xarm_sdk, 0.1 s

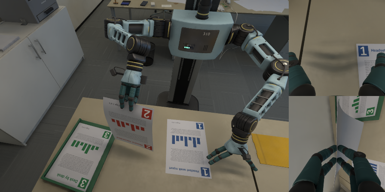R 634 -267 320, 68 -7 -73, -73 7 -68, 0, tips 18 -5 133, 19 9 133, -19 7 133, -19 -7 133. L 685 197 50, 52 0 -86, 6 -100 3, 112, tips 19 93 114, 19 -95 113, -19 -95 113, -19 91 115. Base. Camera 959 -129 790, -63 -14 -77, -20 98 -2
right.set_servo_cartesian([633.8, -267.3, 319.6, -136.8, 0.0, -95.8])
right.set_gripper_position(0)
right.move_thumb(18.4, -4.8, 132.9)
right.move_index(18.6, 9.3, 132.8)
right.move_middle(-18.6, 6.8, 133.1)
right.move_ring(-18.6, -7.3, 133.4)
left.set_servo_cartesian([684.8, 197.4, 49.8, 177.8, -31.0, 4.6])
left.set_gripper_position(850)
left.move_thumb(18.6, 93.0, 113.9)
left.move_index(18.6, -94.8, 112.6)
left.move_middle(-18.6, -94.7, 112.8)
left.move_ring(-18.6, 91.2, 115.4)
base.move(0.0, 0.0, 0.0)

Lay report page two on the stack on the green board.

right.set_servo_cartesian([652.8, -335.4, 314.3, -134.9, 0.0, -95.8])
right.move_thumb(18.4, 2.5, 129.6)
right.move_index(18.6, 0.7, 129.4)
right.move_middle(-18.6, -4.3, 128.5)
right.move_ring(-18.6, 4.0, 128.6)
left.set_servo_cartesian([684.7, 197.3, 49.9, 177.7, -31.0, 4.7])
left.move_thumb(18.6, 94.5, 112.4)
left.move_index(18.6, -94.0, 112.8)
left.move_middle(-18.6, -94.8, 113.0)
left.move_ring(-18.6, 94.4, 112.2)
base.move(0.0, -0.1, 0.0)
